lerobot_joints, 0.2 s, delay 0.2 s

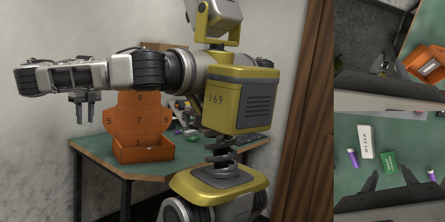R joints 78 50 -97 67 -91 71 -100, 522 -376 864, 2 0 -100, -89 -47 -2, 63. L joints 75 50 -73 101 -98 96 -117, 452 232 977, -1 -2 -100, 23 -97 1, 36. Torso joints 450. Base. Camera -542 572 1257, 79 -57 -21, -57 -82 8
{"right_j1.pos": 78.5, "right_j2.pos": 50.4, "right_j3.pos": -97.4, "right_j4.pos": 67.2, "right_j5.pos": -90.8, "right_j6.pos": 71.2, "right_j7.pos": -100.3, "right_grip.pos": 57, "left_j1.pos": 74.8, "left_j2.pos": 50.1, "left_j3.pos": -73.3, "left_j4.pos": 100.9, "left_j5.pos": -97.8, "left_j6.pos": 96.2, "left_j7.pos": -117.5, "left_grip.pos": 32, "t1.pos": 450.2, "forward.pos": 0.0, "left.pos": 0.0, "turn_left.pos": 0.0}

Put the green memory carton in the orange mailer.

{"right_j1.pos": 73.2, "right_j2.pos": 47.0, "right_j3.pos": -97.6, "right_j4.pos": 61.0, "right_j5.pos": -90.8, "right_j6.pos": 66.2, "right_j7.pos": -102.7, "right_grip.pos": 54, "left_j1.pos": 74.8, "left_j2.pos": 50.1, "left_j3.pos": -73.3, "left_j4.pos": 100.9, "left_j5.pos": -97.8, "left_j6.pos": 96.2, "left_j7.pos": -117.5, "left_grip.pos": 32, "t1.pos": 450.2, "forward.pos": 0.0, "left.pos": 0.1, "turn_left.pos": 0.0}
